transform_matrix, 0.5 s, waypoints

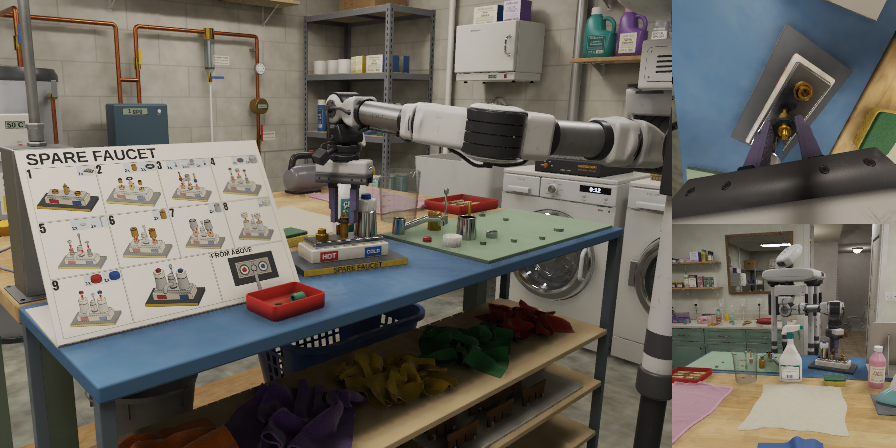R 677 393 962, 0 0 -100, 81 59 0, 31. Base. Camera -339 1082 1208, 82 -54 -21, -55 -84 1
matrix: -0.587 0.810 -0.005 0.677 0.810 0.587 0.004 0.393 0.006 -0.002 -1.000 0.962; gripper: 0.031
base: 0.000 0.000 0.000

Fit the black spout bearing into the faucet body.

matrix: -0.582 0.813 0.005 0.676 0.813 0.582 0.005 0.393 0.001 0.007 -1.000 0.950; gripper: 0.000
